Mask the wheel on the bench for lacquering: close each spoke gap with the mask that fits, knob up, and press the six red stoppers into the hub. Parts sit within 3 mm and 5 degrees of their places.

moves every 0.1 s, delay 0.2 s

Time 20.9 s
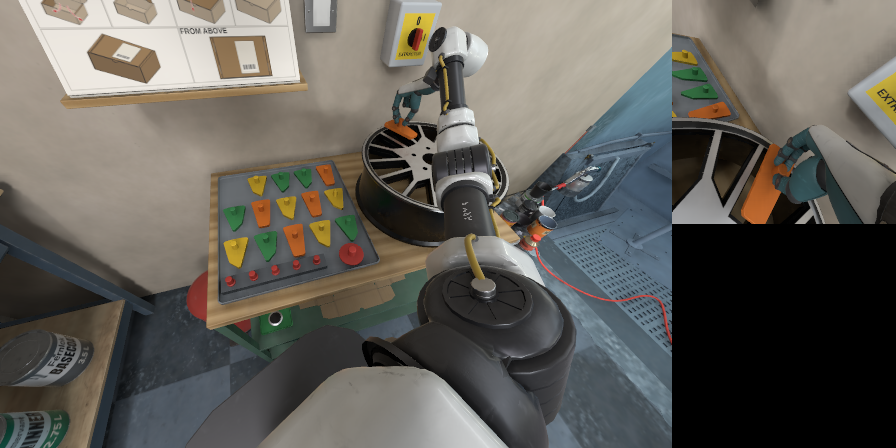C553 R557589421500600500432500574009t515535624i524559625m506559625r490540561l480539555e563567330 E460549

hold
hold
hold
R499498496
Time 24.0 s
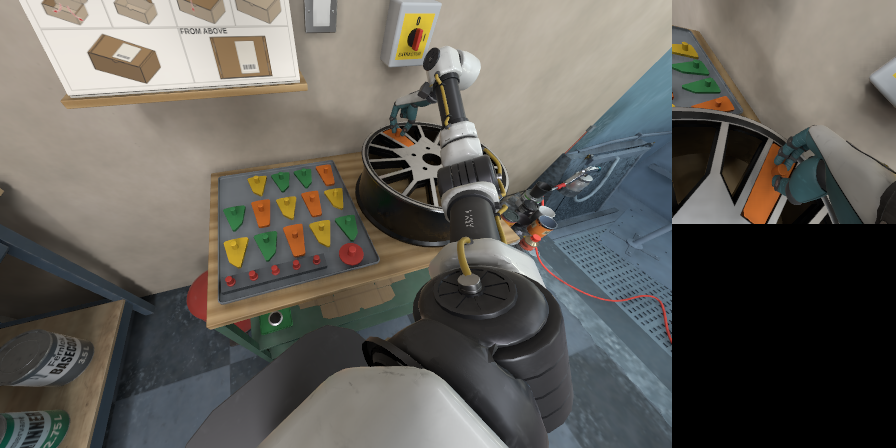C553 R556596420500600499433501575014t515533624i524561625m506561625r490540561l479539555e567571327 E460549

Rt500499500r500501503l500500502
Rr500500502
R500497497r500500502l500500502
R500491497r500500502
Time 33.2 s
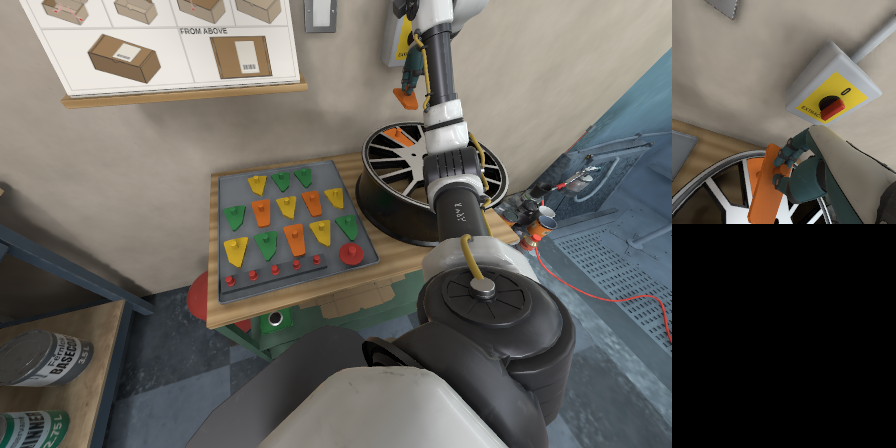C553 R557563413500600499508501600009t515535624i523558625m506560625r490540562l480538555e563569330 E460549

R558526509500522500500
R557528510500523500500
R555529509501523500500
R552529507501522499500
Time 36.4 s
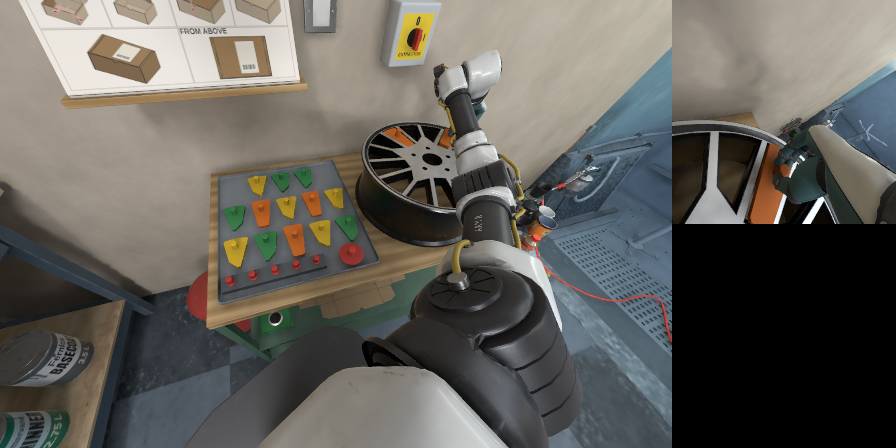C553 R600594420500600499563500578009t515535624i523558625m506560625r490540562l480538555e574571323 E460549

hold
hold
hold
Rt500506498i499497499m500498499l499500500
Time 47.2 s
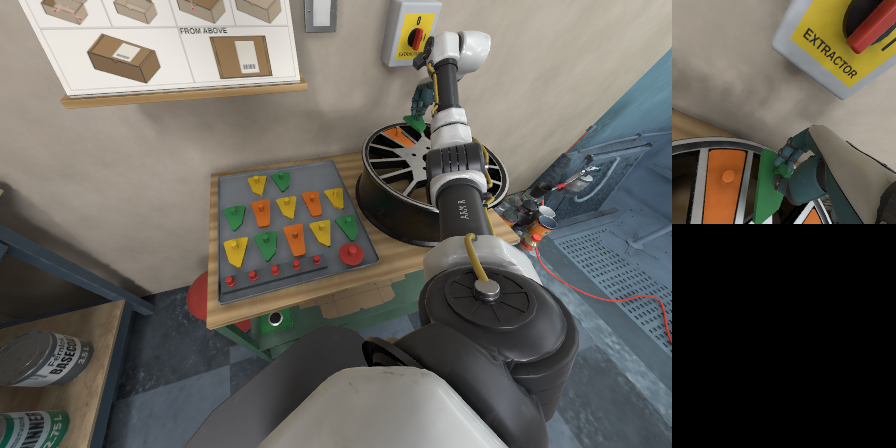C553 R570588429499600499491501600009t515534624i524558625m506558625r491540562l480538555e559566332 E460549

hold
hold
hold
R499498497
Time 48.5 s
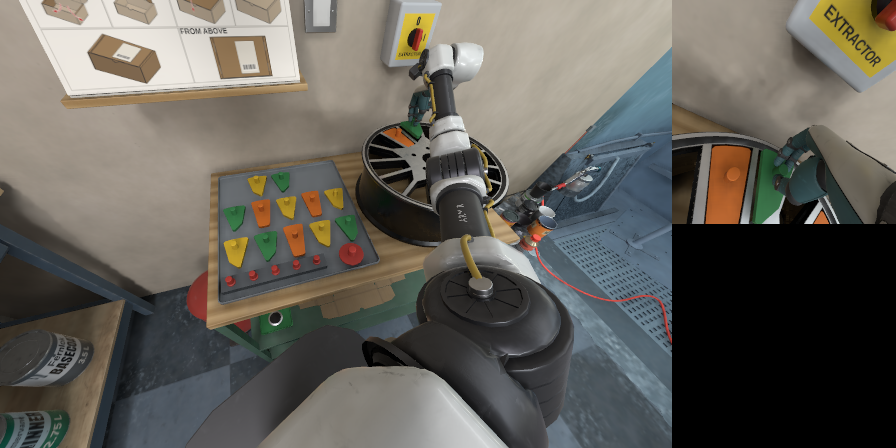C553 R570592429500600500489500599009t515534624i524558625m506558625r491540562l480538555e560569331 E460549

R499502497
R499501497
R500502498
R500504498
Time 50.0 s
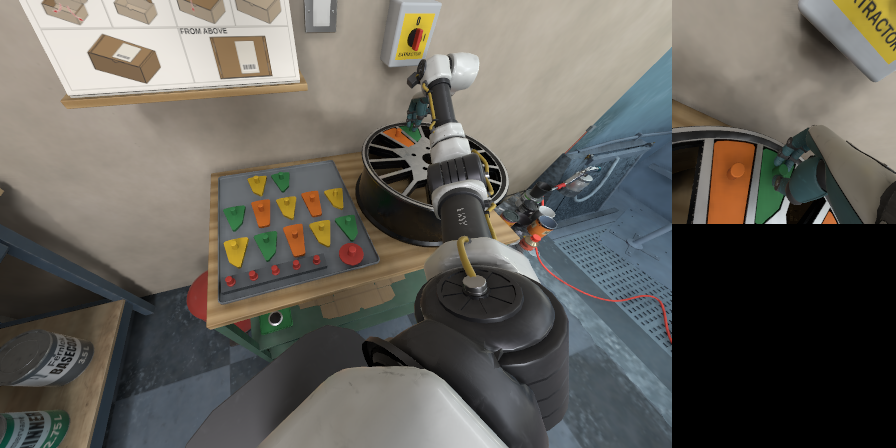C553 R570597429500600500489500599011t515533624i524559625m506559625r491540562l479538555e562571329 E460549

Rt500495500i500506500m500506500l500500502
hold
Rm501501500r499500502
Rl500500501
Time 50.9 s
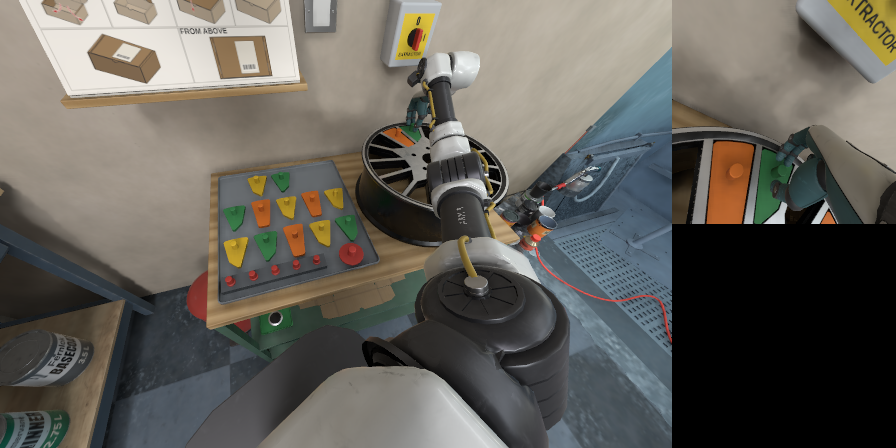C553 R570595429500600499489501599026t515526624i524567625m507568625r490540566l479538558e561570330 E460549

R486460472500497500500
R479456466500496500500
R468454465500496500500
R458455468
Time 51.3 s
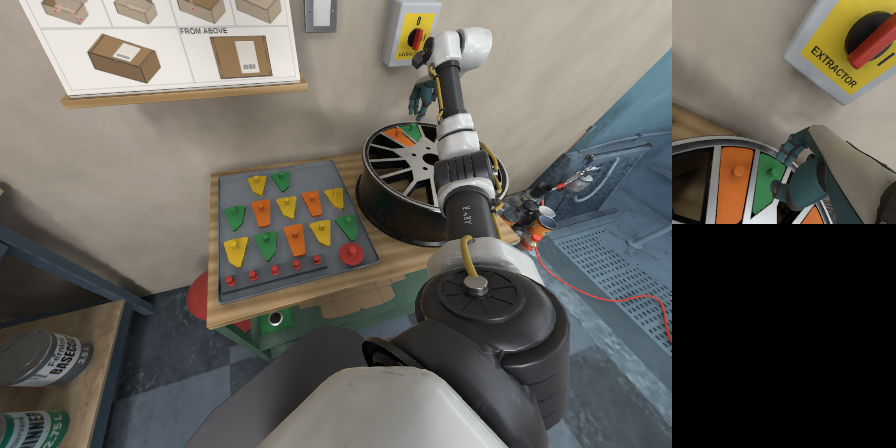C553 R566580422500600500486500599026t515526624i524567625m507568625r490540566l478539559e569569327 E460549

R448460476
R441469486500501501500
R437485500500504501500
R438501511499506500500
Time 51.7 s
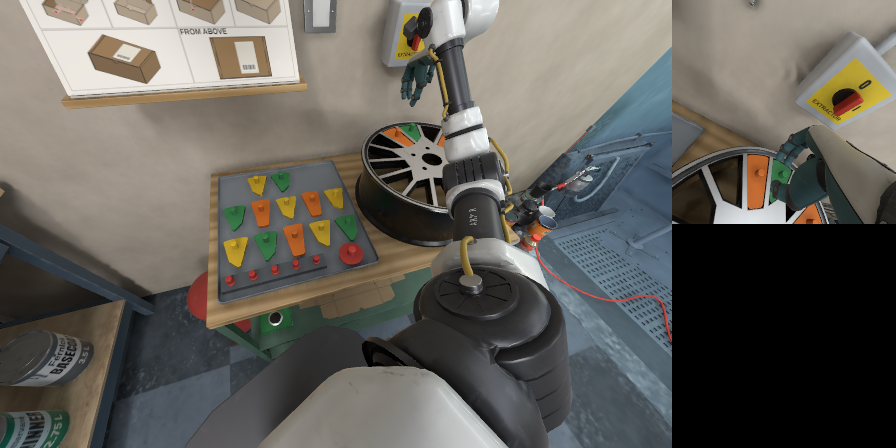C553 R552566413500600500483500599026t515526624i524567625m507568625r490540566l478539559e566569329 E460549

R446521519499507499500
R455537523500507499500
R467551524501506500500
R476559522501505500500
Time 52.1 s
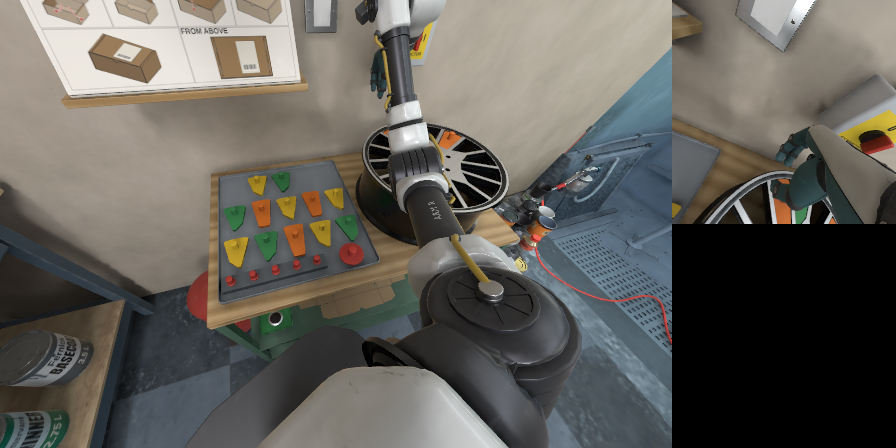C553 R527568417500600499491501600026t515526624i524567625m507568625r490540566l478539559e536573334 E460549

R482563517
R484566511500502500500
R483566501
R478564492501499500500
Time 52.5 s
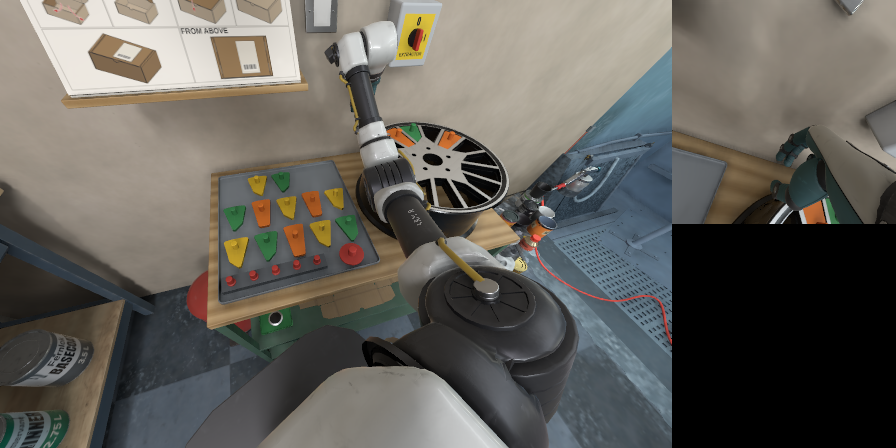C553 R518591426500600499497501600026t515526624i524567625m507568625r490540566l478539559e530581331 E460549

R468553481501497500500
R457541473501496500500
R446527467500495500500
R441516466500495500500
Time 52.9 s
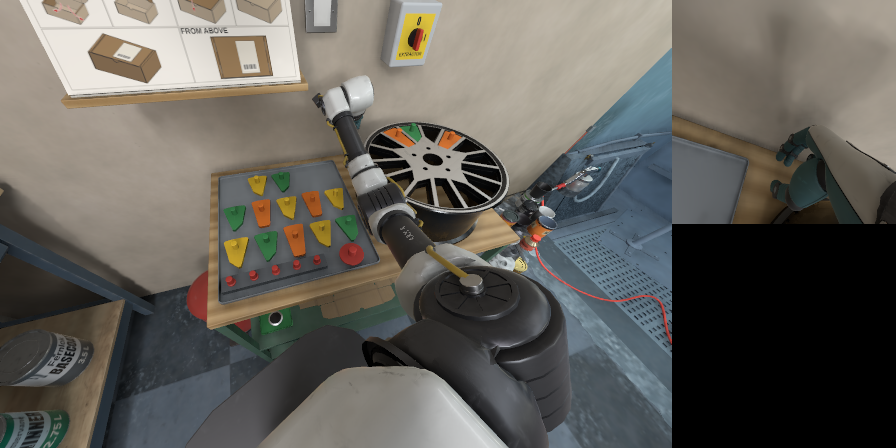C553 R510613423500600500496500600026t515526624i524567625m507568625r490540566l478539559e529592326 E460549

R437507468
R435503471500497500500
R434500473
R434499475500498500500
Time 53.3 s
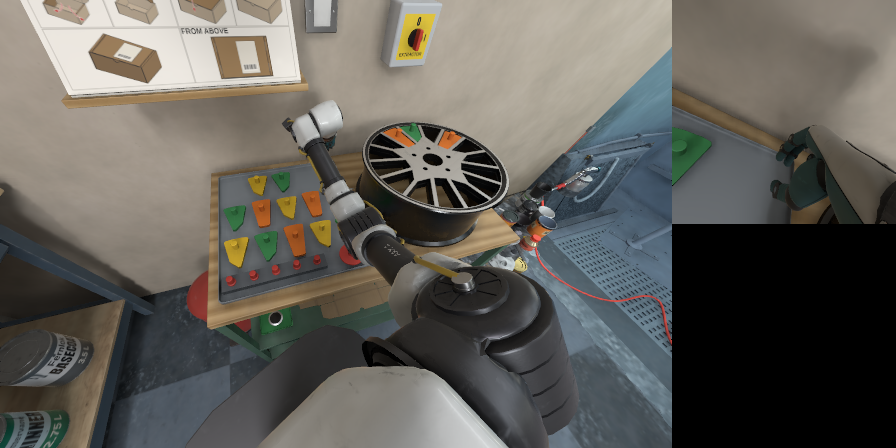C553 R488622411500600500490500600026t515526624i524567625m507568625r490540566l478539559e518602317 E460549

R434500476
R434501478
R439503481
R447503485
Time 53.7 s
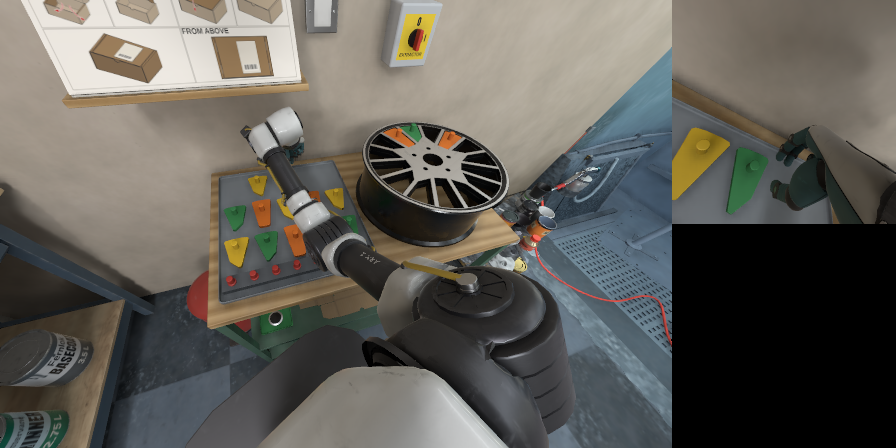C553 R459623401501600500488500599026t515526624i524567625m507568625r490540566l478539559e495599308 E460549

R460503489
R472502492500500501500
R486501495
hold
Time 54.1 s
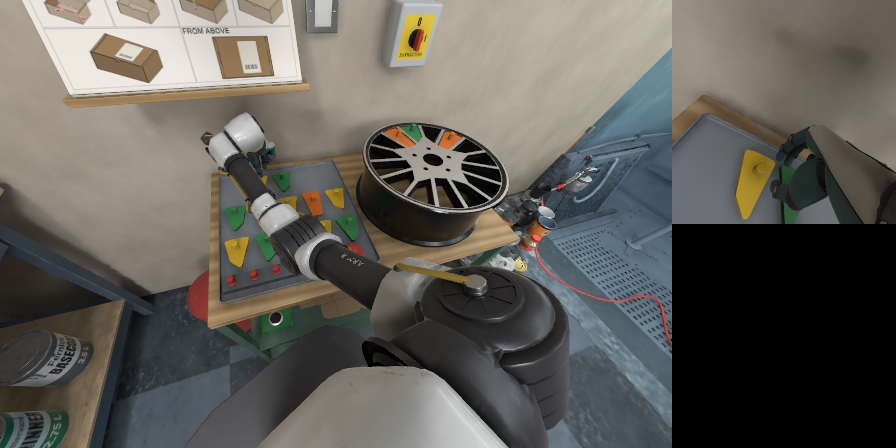C553 R441624396501600500488500599026t515526624i524567625m507568625r490540566l478539559e486594306 E460549

hold
hold
hold
hold
R501498500
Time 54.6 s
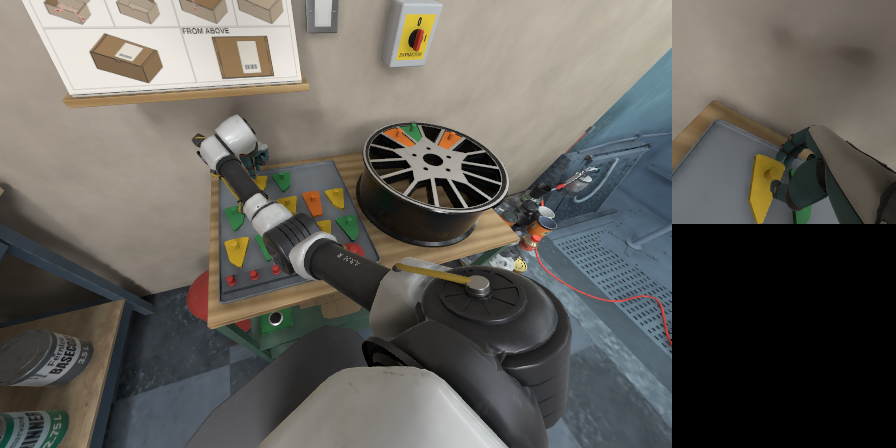C553 R437625395500600500488500599026t515526624i524567625m507568625r490540566l478539559e484593305 E460549

hold
R501498500
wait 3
R500507499t500505500i500495500m500496500
R499515499
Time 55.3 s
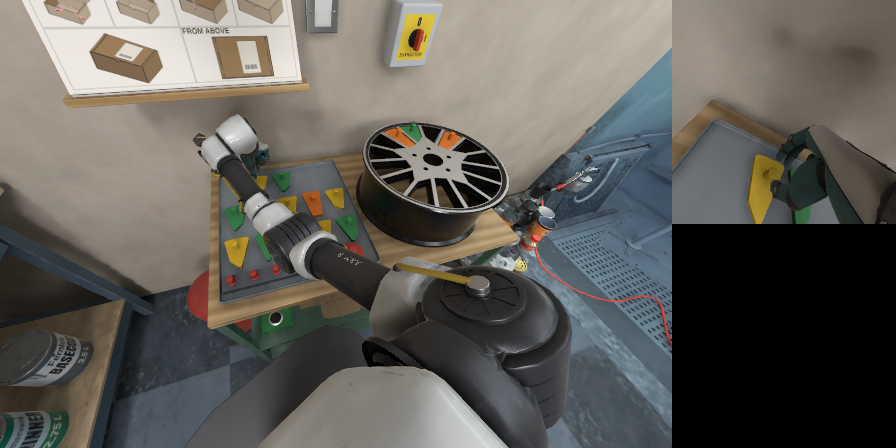C553 R438625395500600500488500599026t515526624i524567625m507568625r490540566l478539559e484593305 E460549

R500519498i500495500m500496500
R499515498t500504500i500495500m500496500
R500509498t500504500i500495500m500496500
R500503499t500504500i500495500m500496500
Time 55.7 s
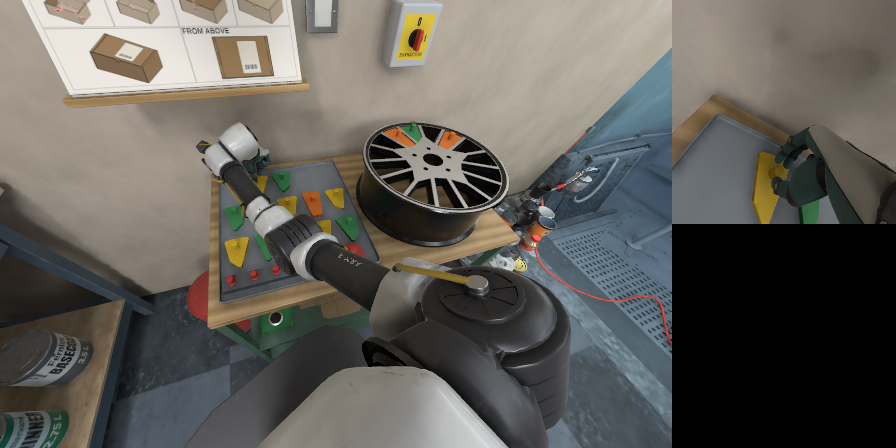C553 R438632395500600499488501599016t515531624i524561625m507563625r490540566l478539559e485594305 E460549

Rt500504500i500494500m500495500
Rt500502500i499499500m499500500
R500499498t501506498i499497499m499499499r500500499l501500499
Rt501511496i498496498m500497498r500500497l501500497
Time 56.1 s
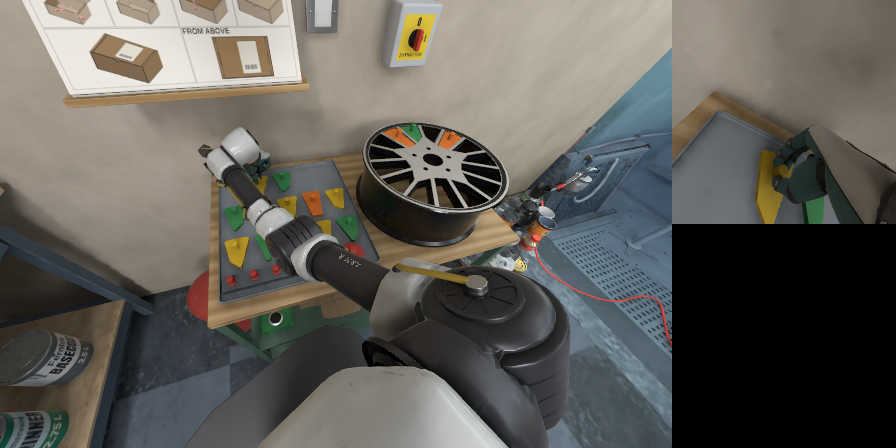C553 R437633396500600500488500599011t515533625i525557626m506559626r490540566l478539559e485594305 E460549

Rt501510497
Ri499495498
R500498499l501499499
Rl501499499
hold
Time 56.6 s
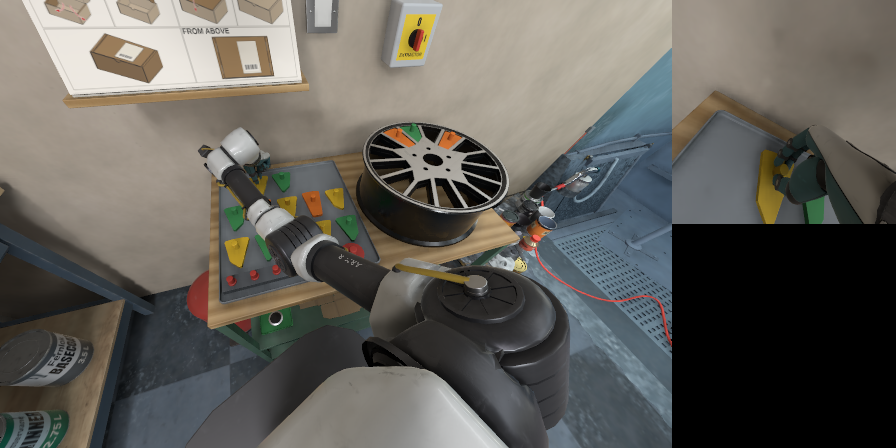C553 R437633395500600500488500599009t515535624i524558626m507560625r490540563l479539556e485594305 E460549

Rl501499498
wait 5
R500488499
R501477498
R508468495
R517470490
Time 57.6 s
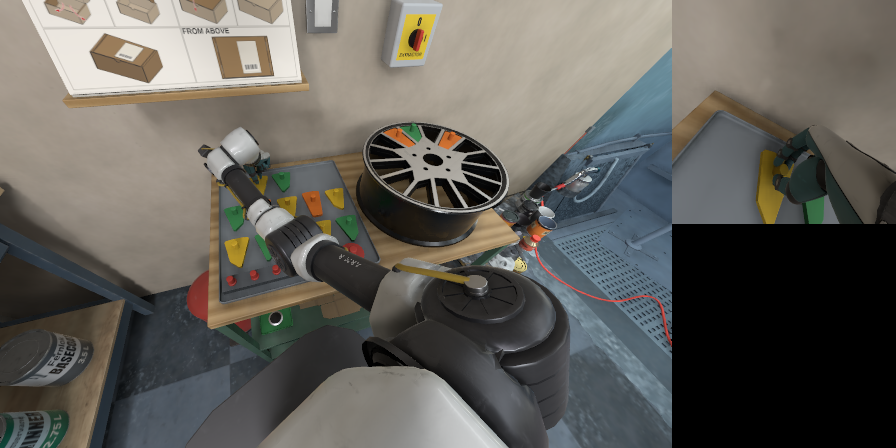C553 R438632395500600499488501599009t515535624i524558626m507560625r490540563l480538554e485594305 E460549

R533475485
R544480482500499500500
R554481481
R558478483500498499500
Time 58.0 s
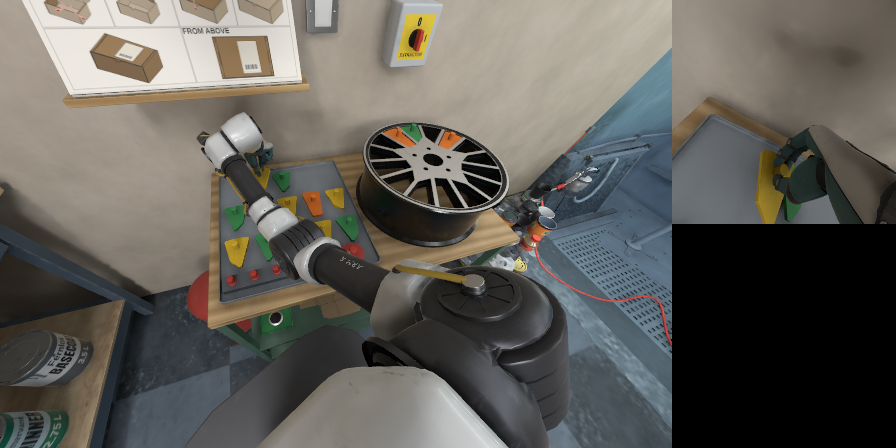C553 R444621393500600500488500599009t515535624i524558626m507560625r490540563l480538554e488598303 E460549

R560474486500497499500
R560471489499497499500
R560467494499497500500
R558463500499497500500
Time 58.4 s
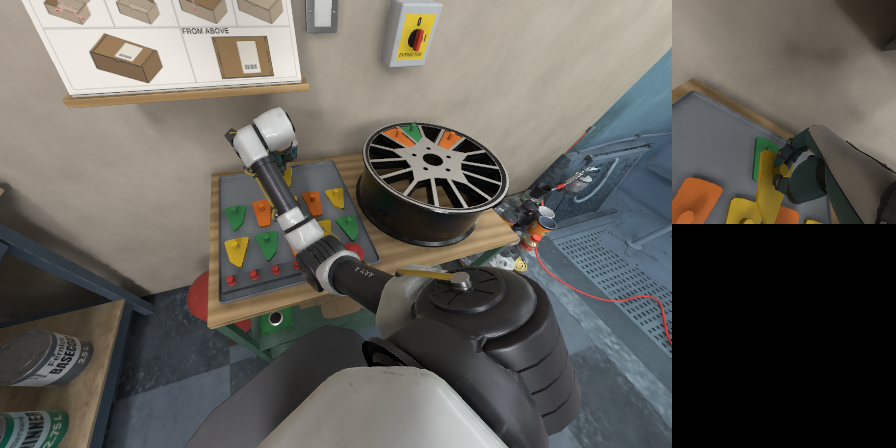C553 R465614387500600501485499599009t515535624i524558626m507560625r490540563l480538554e501609303 E460549

R554458507500496500500
R550454512500496499500
R543450518500496499500
R538446524499496500500
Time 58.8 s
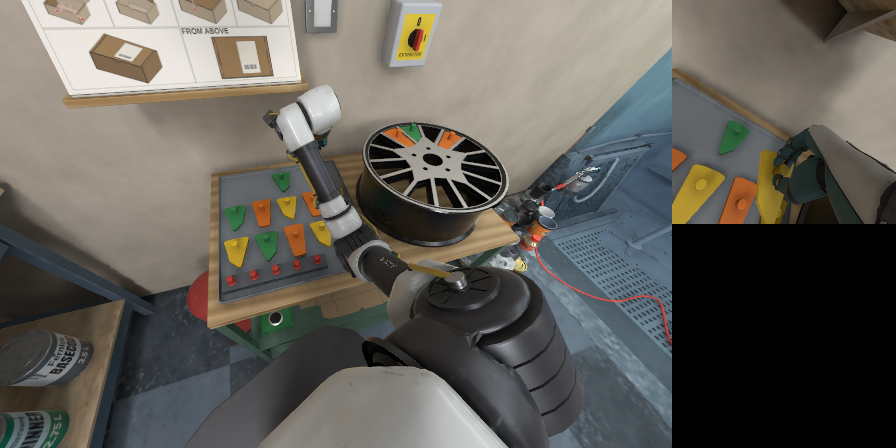C553 R488601386500600500481500598009t515535624i524558626m507560625r490540563l480538554e521608313 E460549

R530444529500497500500
R525443533500497500500
R519444534
R519445534500500500500
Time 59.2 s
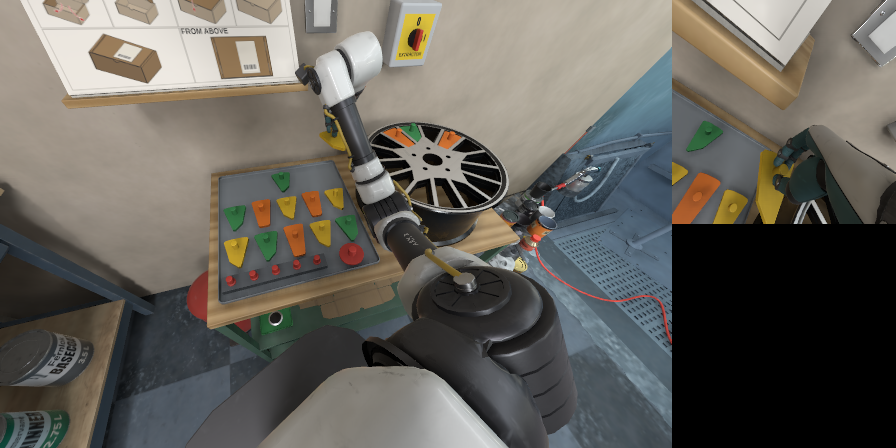C553 R504579397500600500476500597009t515535624i524558626m507560625r490540563l480538554e532587329 E460549

R526450529501504500500
R538457524501508500500
R553473514501511500500
R563491504501513500500
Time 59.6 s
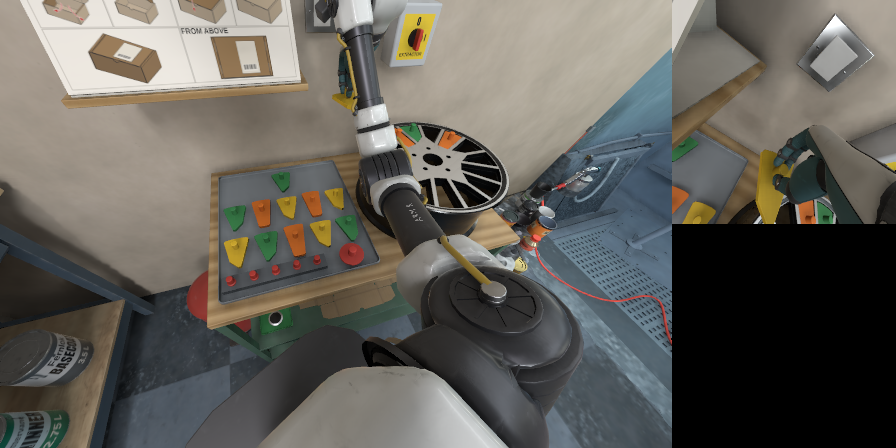C553 R511561409500600499476501597009t515535624i524558626m507560625r490540563l480538554e527571335 E460549

R568507498501515499500
R567515498501515499500
R564521500501514500500
R561524502500514500500
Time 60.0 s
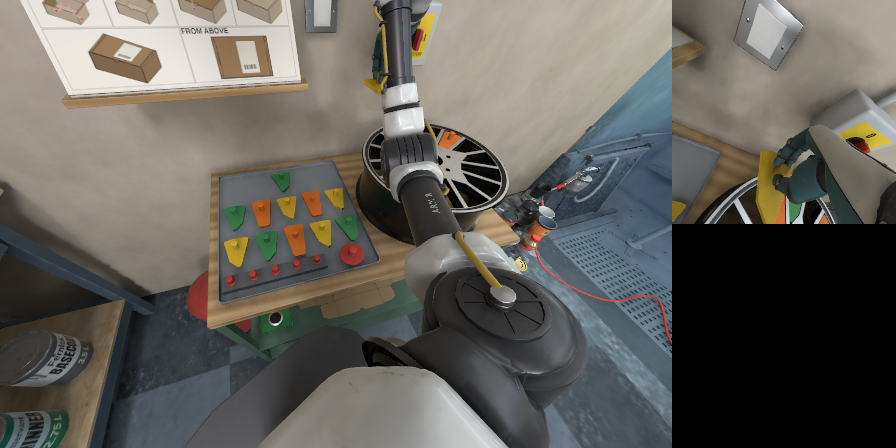C553 R538557413500600499495501600009t515535624i524558626m507560625r490540563l480538554e545567335 E460549

R560528506500515500500
R558530511500515500500
R555532516500515500500
R551532520501514500500
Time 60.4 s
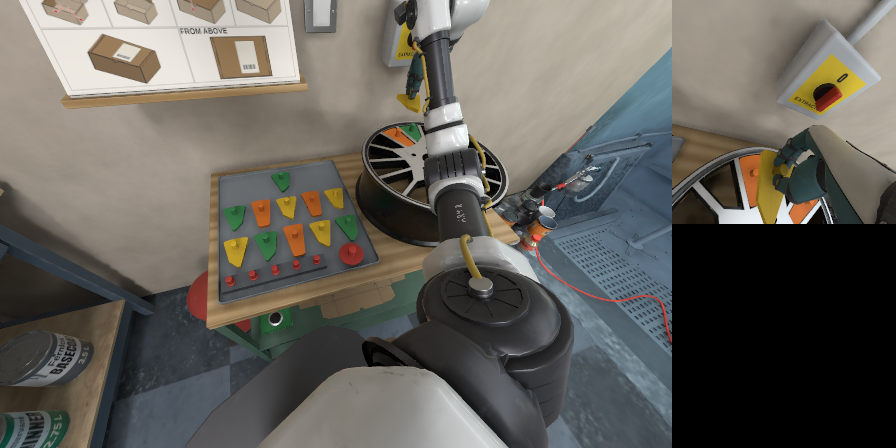C553 R559566415500600499512501599009t515535624i524558626m507560625r490540563l480538554e562569330 E460549

R545531523501513499500
R537527523501512499500
R525523520500509499500
R515520514500506499500
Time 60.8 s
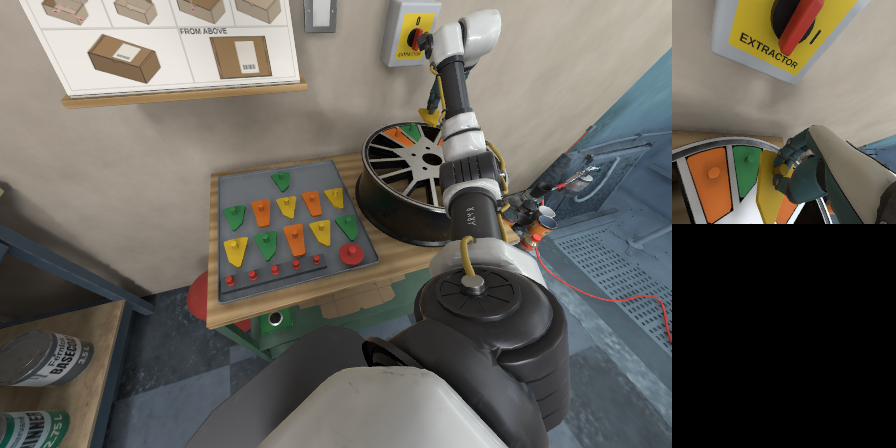C553 R581580424499600500533500595009t515535624i524558626m507560625r490540563l480538554e563567330 E460549

R506519506500503499500
R501518500
R499512498
hold
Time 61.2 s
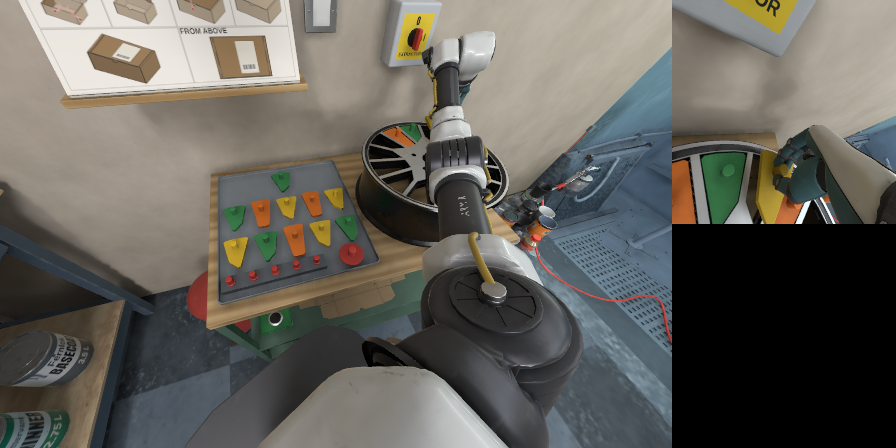C553 R588588429499600499540501592009t515535624i524558626m507560625r490540563l480538554e558563333 E460549

R498499497
hold
hold
hold
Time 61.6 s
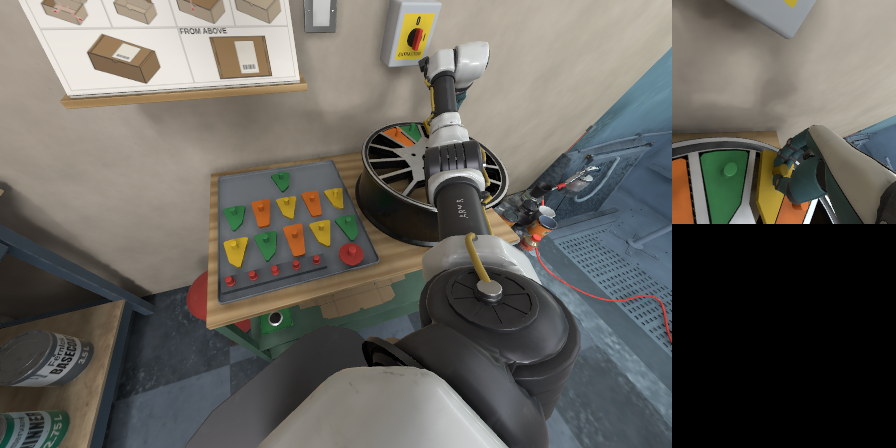C553 R587592430500600499540501592009t515535624i524558626m507560625r490540563l480538554e558566332 E460549

hold
hold
R499497495
hold
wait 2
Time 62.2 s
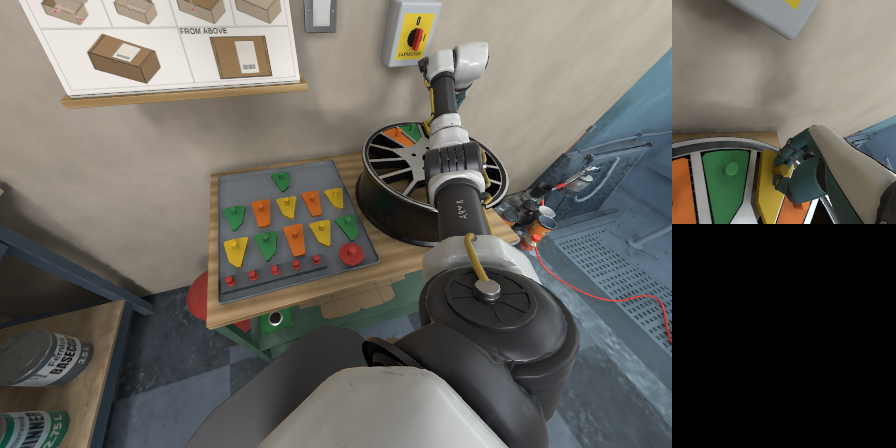C553 R587592429500600499540500592009t515535624i524558626m507560625r490540563l480538554e558566332 E460549

R498500496
R498501496
R499502497
R500501497
R499502497
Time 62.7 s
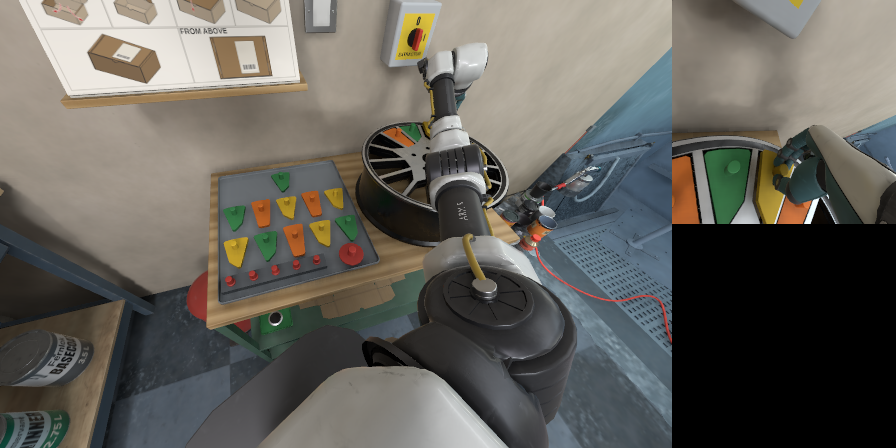C553 R587592429500600499540501592009t515535624i524558626m507560625r490540563l480538554e559568331 E460549

R500502497
R500502497
R499503497
R499504497
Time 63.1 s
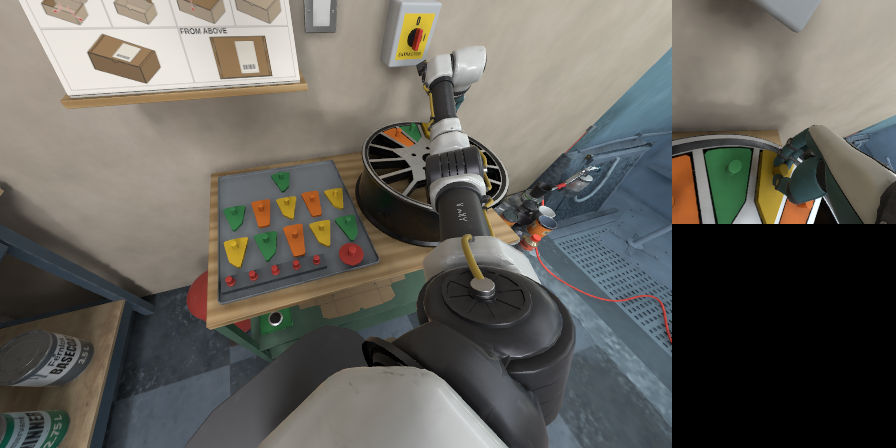C553 R587594429500600500540500592009t515535624i524558626m507560625r490540563l480538554e560568331 E460549

R499505497
R500503497
hold
hold
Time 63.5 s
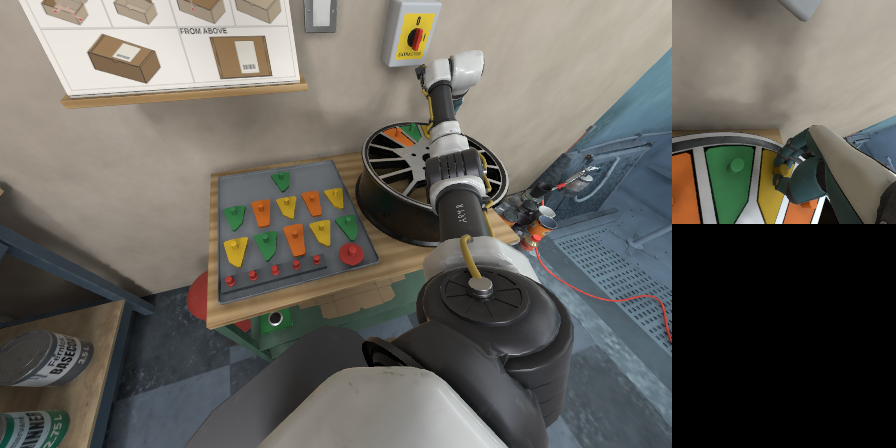C553 R587596429500600499540501592009t515535624i524558626m507560625r490540563l480538554e560570330 E460549

hold
Rt501507498i499496499m500497499l499500500
Rt500502500i500499500m500499500l499500500
Rt500499500i500501500m500501500l501500500
Rt500497500i500503500m500503500l501500500
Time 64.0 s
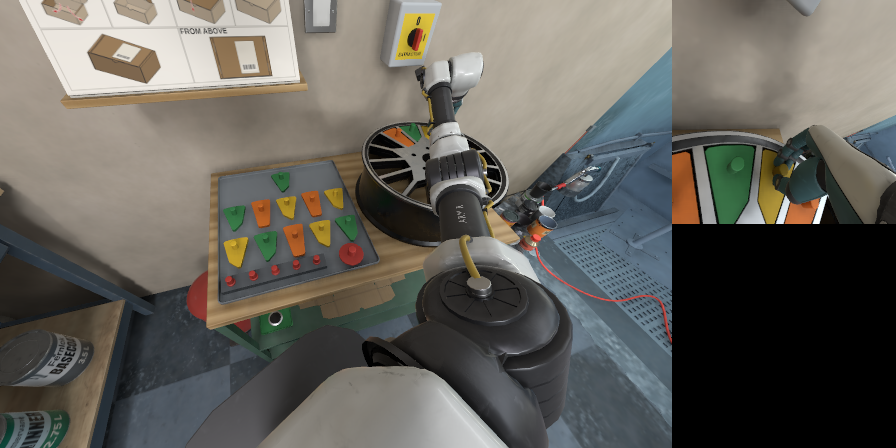C553 R587597429500600499540501592010t515534624i524558626m507560625r490540563l478537554e560570330 E460549

Rt500495500i500505500m500505500
Rt500492500i500509500m500508500r500500501l500500501
Rt500495500i500507500m500505500r500500502
Rm500502500l500501504
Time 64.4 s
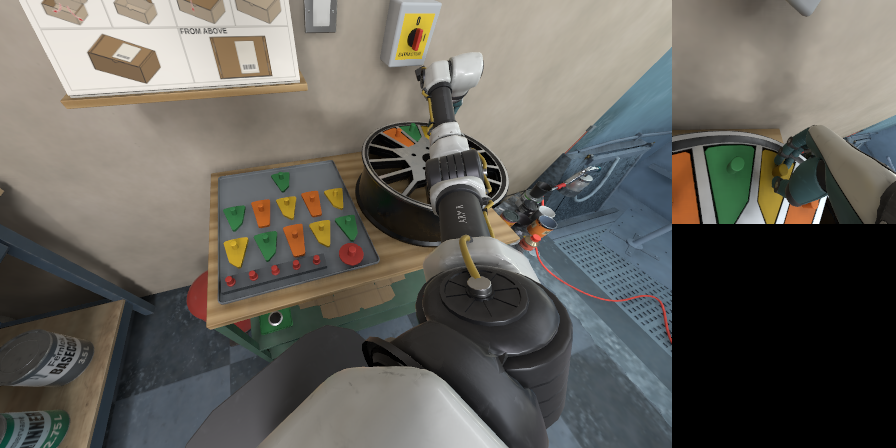C553 R587597429500600499540501592018t514530624i524562626m507564625r490540563l479537554e560570330 E460549

Ri499501500r500500502
hold
hold
R499497497l500501501
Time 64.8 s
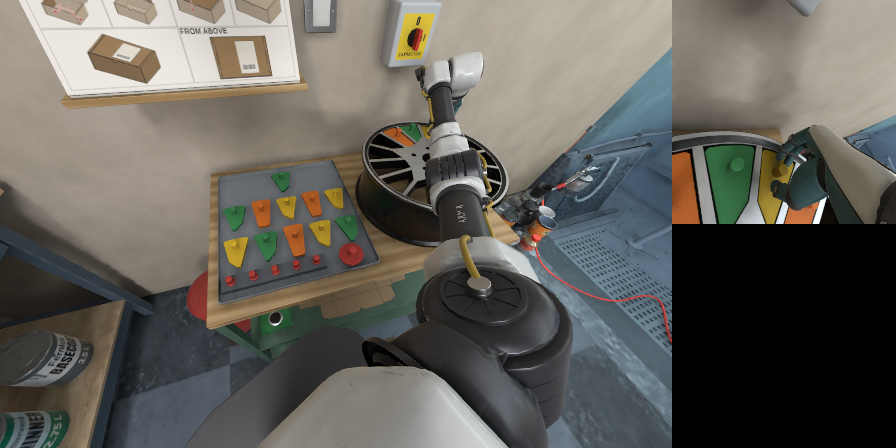C553 R587597429500600499540501592027t514526624i523568626m507567625r490540566l479538558e560570330 E460549

R499495497
R499487497
R498477496
R492467492501503500500
R483460487500507500500
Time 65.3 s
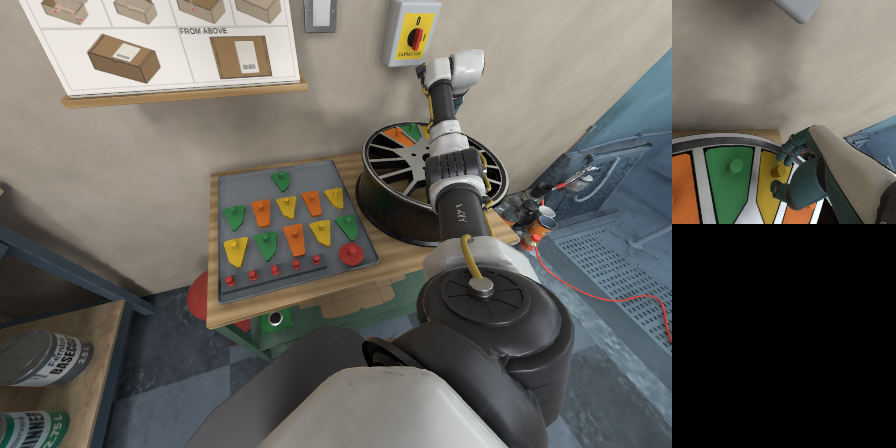C553 R587594429500600499540501592027t514526624i523568626m507567625r490540566l478539559e560569331 E460549

R471458481500512500500
R459458477500514500500
R450464474500515500500
R445468475500515500500
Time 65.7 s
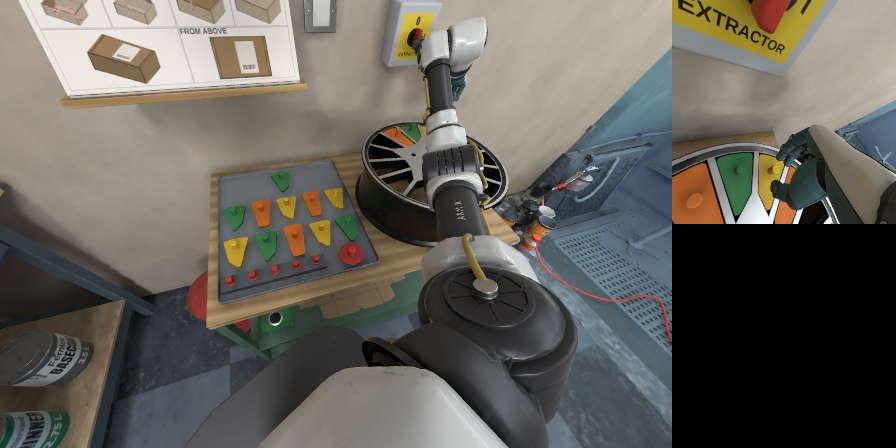C553 R579579425500600500550500587026t514526624i523568626m507567625r490540566l478539559e558568332 E460549

R440475478499513500500
R436483482499509500500
R433496489
R434508497499497500500
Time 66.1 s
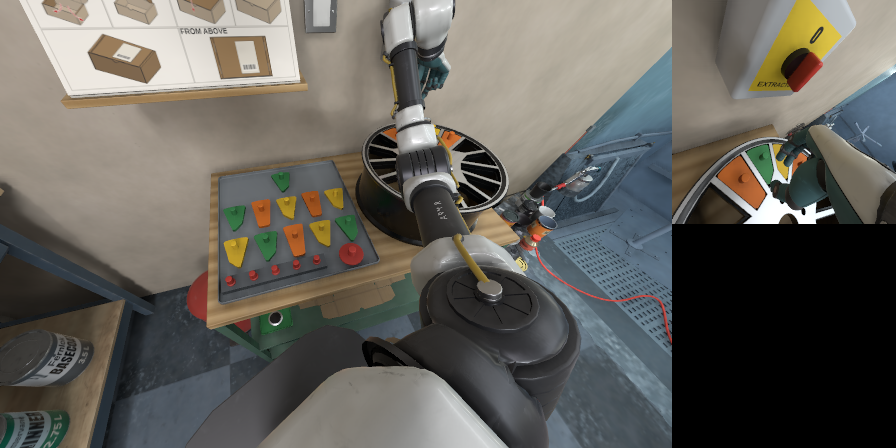C553 R555568415500600500566500575026t514526624i523568626m507567625r490540566l478539559e541571335 E460549

R442523507500489500500
R453534514500482500500
R464544518500478501500
R472545519500475501500
